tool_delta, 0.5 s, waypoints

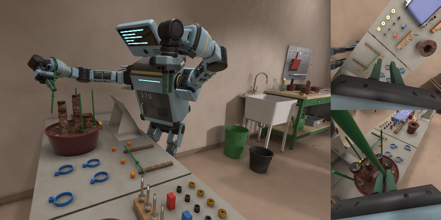R -641 176 1048, 63 68 -37, -31 -21 -93, 7. L 13 100 683, 0 100 0, -50 0 -87, 24. Base. Camera 1301, 1 25 97, 100 -4 0

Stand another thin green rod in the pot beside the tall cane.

R423470551515496522493 L500500500 B500500500
